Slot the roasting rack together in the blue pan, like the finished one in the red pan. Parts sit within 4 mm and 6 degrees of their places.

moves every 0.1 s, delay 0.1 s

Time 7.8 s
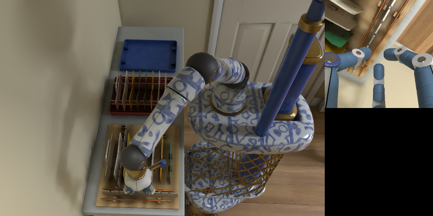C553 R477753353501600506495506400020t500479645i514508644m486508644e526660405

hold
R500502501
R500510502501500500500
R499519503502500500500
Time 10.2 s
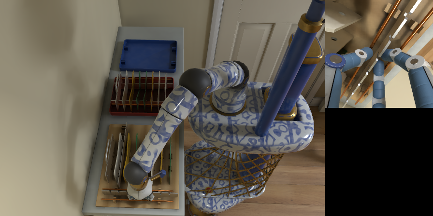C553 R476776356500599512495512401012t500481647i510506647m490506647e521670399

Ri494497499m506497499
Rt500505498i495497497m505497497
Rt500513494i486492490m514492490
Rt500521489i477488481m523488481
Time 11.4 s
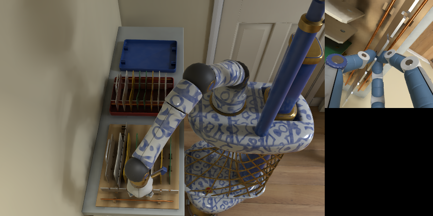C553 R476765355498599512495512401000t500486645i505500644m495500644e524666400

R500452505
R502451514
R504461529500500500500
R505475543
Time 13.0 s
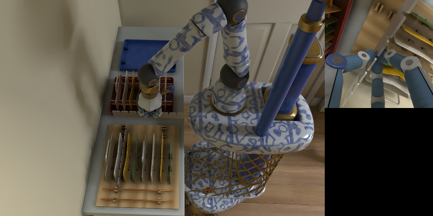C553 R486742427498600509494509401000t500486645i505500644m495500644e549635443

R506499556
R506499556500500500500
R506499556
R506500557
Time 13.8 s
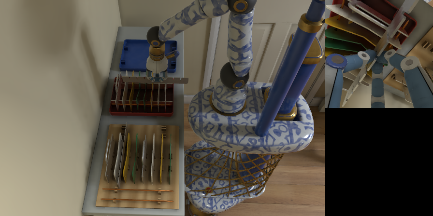C553 R492742473498600507494507400000t500486645i505500644m495500644e557633454

R506500557
R506500557501501500500
R506499557
R507499557500500500500
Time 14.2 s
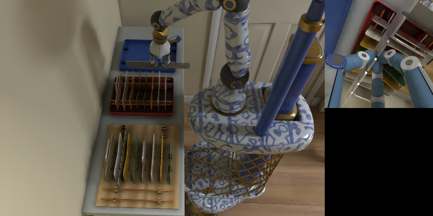C553 R495742497498600507493507400000t500486645i505500644m495500644e553634456

R507500557e473507510
R507501557
R506500556
R507500556
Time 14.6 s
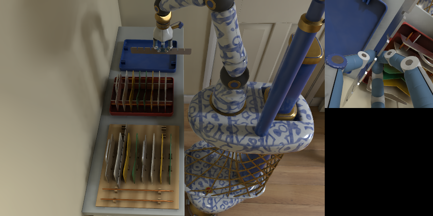C553 R498742520498600506494506400000t500486645i505500644m495500644e542636461

R507501556500500500500
R506503556
R505507553
R505512547
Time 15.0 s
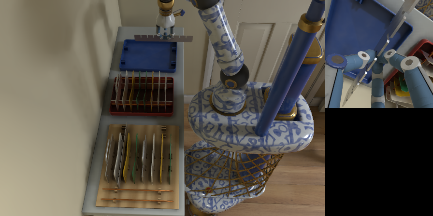C553 R501743543498600505494505400000t500486645i505500644m495500644e532643473

R504514536501501500500
R502513524
R500508512
R500503504
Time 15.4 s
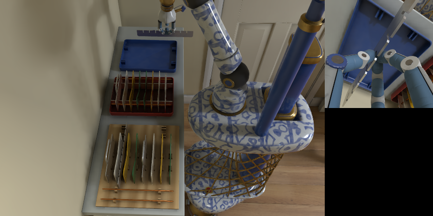C553 R502749557499600505493505400000t500486645i505500644m495500644e527650485

hold
hold
hold
hold
R493506499499500500500e492506501
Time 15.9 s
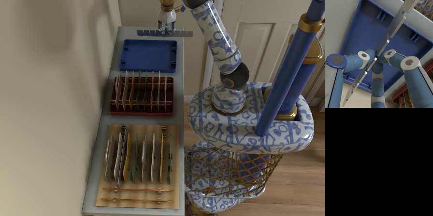C553 R502749558498600506493506400000t500486645i505500644m495500644e527651486

R486512499498500500500
R480518499498500500500
R478520498497500500500
R480518498
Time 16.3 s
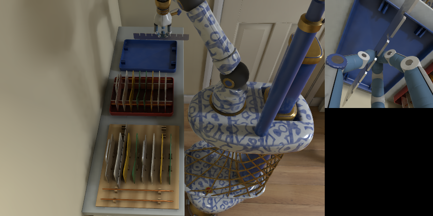C553 R496754557498600503493503400000t500486645i505500644m495500644e523654487

R485513498498500501500
R492507499
hold
hold
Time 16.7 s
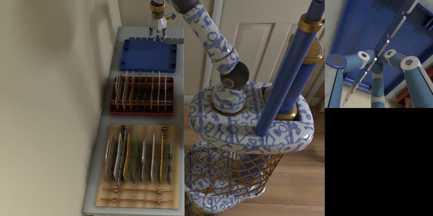C553 R491759557498600500493500400000t500486645i505500644m495500644e519659490

hold
hold
R492503505
R484508511
R479515515
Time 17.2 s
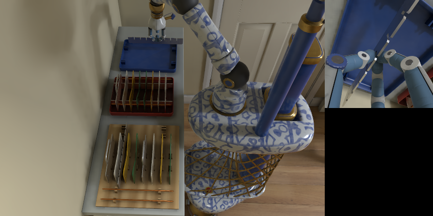C553 R488760558498600500493500400000t500486645i505500644m495500644e518660491

R479518515
R486520510
R493521504
R498520501
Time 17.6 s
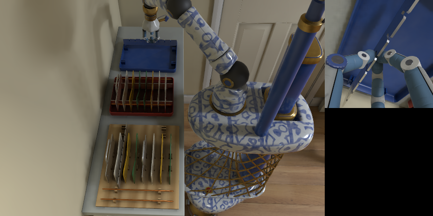C553 R481768563498600500493500400000t500486645i505500644m495500644e513669497

R500517500
R500515500e495508501
R500513500
R500508500
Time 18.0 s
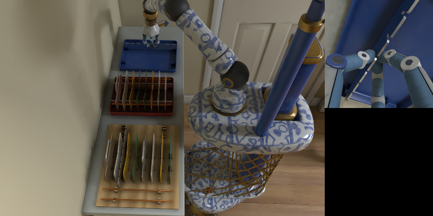C553 R481775563498600500493500400000t500486645i505500644m495500644e511673499

R501502500
hold
hold
R500501500t500514493i480491486m520491486
Rt500505498i493497496m507497496
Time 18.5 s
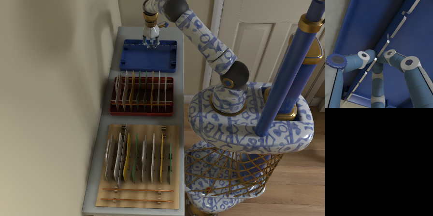C553 R481777563498600501493501400000t500486645i505500644m495500644e511674499

Rt500499500i501500500m499500500
Rt500499500i501501500m499501500
Rt500498499i501500499m499501499
Ri501501499m499501499
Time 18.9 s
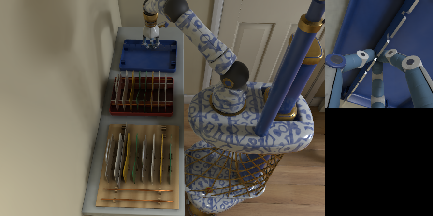C553 R481777563498600501493501400004t500484645i507501645m493501645e511674499

Rt500495500i505503500m495503500
Rt500493501i509506501m492506501
Rt500495502i508507502m492507502
Rt500499501
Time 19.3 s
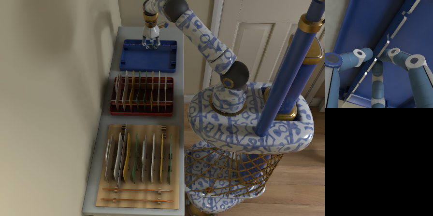C553 R481777563498600501493500400014t500479645i511504645m489504645e511675499

Rt500502501i503503501m497503501
Rt500503500
hold
hold
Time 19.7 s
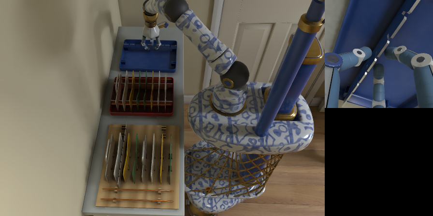C553 R481777563498600501493500400023t500479646i517509646m484509646e511675499

Ri500501500
R500496500
R500486500
R500475500
R500465500500500499500
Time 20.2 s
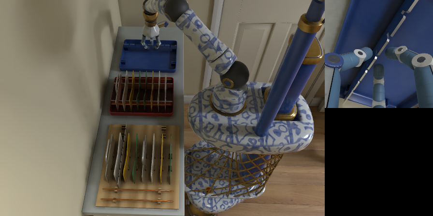C553 R481775563498600501493500400023t500480646i517510646m483509646e511673498

R500458498
R499452493499500499500
R497452486499501499500
R495463477500505499500e502480476
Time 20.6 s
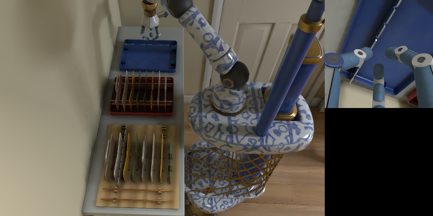C553 R481758562499600501493500400023t500480646i517510646m483509646e515666494

R493477469500510499500
R491488461500514499500
R490495455500517499500
R489499449500518499500
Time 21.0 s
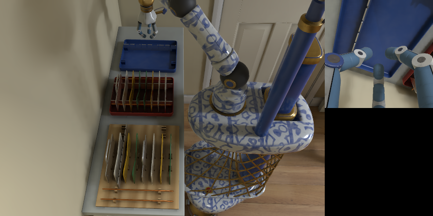C553 R478747550500600501480501402023t500480646i517510646m483509646e516657483

R489500446500518499500
R488500445500518499500e502488462
R488499444500519499500
R488499443500519499500
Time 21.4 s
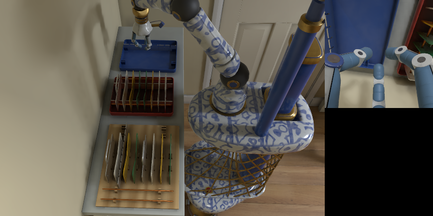C553 R474746528501600502455502411023t500480646i517510646m483509646e517651467

R489499445500518499500
R488500445500518499500
R488500444500518499500
R488500444500518499500e504498469
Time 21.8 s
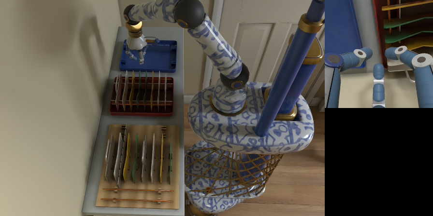C553 R469746505503600502433504426023t500480646i517510646m483509646e519647454

R489500444500518499500e504500469
R488500444500518499500e504501471
R488500444500518500500e504502473
R488500444500518500500
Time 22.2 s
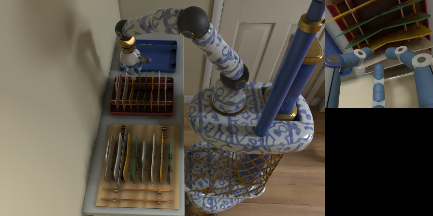C553 R464746481505600503416506446023t500480646i517510646m483509646e521647441

R489500444500519500500
R489500444500519499500
R488500445500518499500
R489501446500518500500
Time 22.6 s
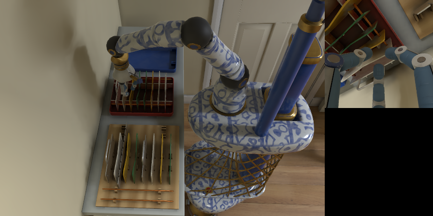C553 R459746458506600502405507470023t500480646i517510646m483509646e523648430

R490501450500518500500e500511475
R493502461500518500500e498512478
R493508470500516500500
R494519472499510500500
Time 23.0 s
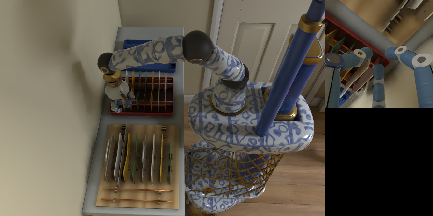C553 R455747437508600502400508496023t500480646i517510646m483509646e522653419

R494527473
R496528482
R499522493
R500511500
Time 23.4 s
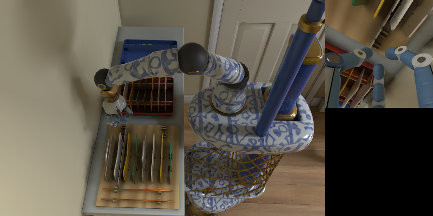C553 R452756427508600501400508505023t500480646i517510646m483509646e519659414

hold
R500500500
hold
R501502500
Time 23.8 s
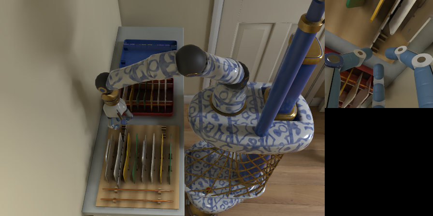C553 R452759427508600501400508505023t500480646i517510646m483509646e518660414

R502509501
R503518501
R503524501499500499500
R503525501e491511496
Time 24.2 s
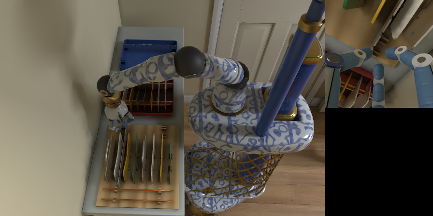C553 R453764427508600500400508505023t500480646i517510646m483509646e517661413

R503523501e492511495
R503520500
R502517501
R501514501
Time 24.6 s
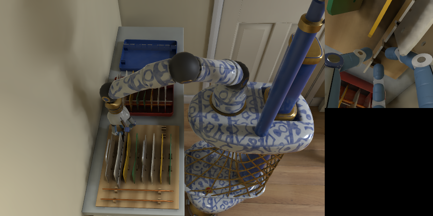C553 R454774427509600500401509505023t500480646i517510646m483509646e513665412

R501508500
hold
hold
hold
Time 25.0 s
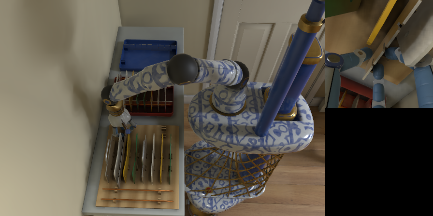C553 R454777427509600500401509505023t500480646i517510646m483509646e512667412

Rt500503500i497498500m503499500
Rt500504500i496498500m504498500
Rt500504500i496497500m504498500
Rt500504500i496497500m504498500
Rt500504500i496497500m504498500
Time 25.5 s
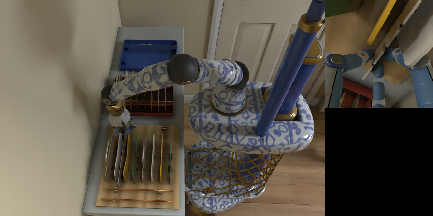C553 R454777427509600500401509505015t500484646i513508647m487508647e512667412

Rt500504500i496498500m504498500
Rt500504500i496498500m504497500
Rt500504500i495497500m504497500
Rt500499500i495497500m502498500
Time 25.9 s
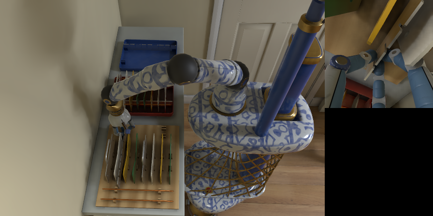C553 R454777427509600500401509505006t500488647i509506647m491505647e512667412

Rt500502499i498498499m502498499
Rt500512494i488492491m513492491
Rt500521489i479487483m523487483
R500498500499501500500t500524485i474484477m527484477
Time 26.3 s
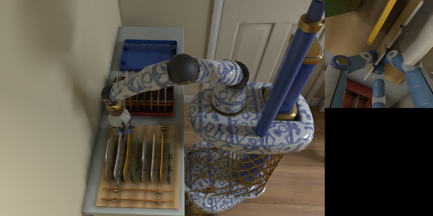C553 R454777427509600500401509505000t500490646i505504646m494504646e512667412

R499493501496501500500t500522486
R499488501493501500500t500522486
R499484502491501500500
R499480501491500500500
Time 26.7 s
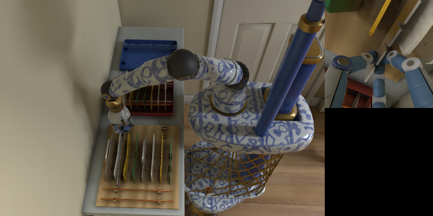C553 R454774427509599493401509505000t500491646i505504646m495504645e512665415

R498474501493500500500
R498467501495500500500
R499458501e514483507
R500451504e518481507
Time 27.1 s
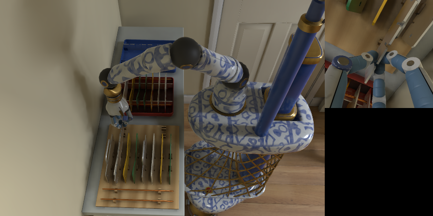C553 R453762427508598484401509505000t500491646i505504646m495504645e514659421

R504449512e520480511
R509456521500503500500e519481514
R511472523500509500500
R511486524500515500500
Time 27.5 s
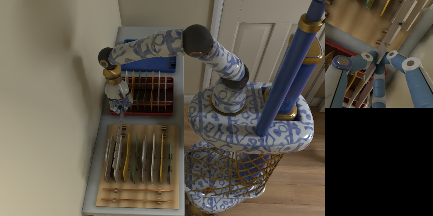C553 R456742433507598484401508508000t500491646i505504646m495504645e523650425

R513495530500519500500
R517498538500520500500
R520499542500520500500
R521500543500519500500
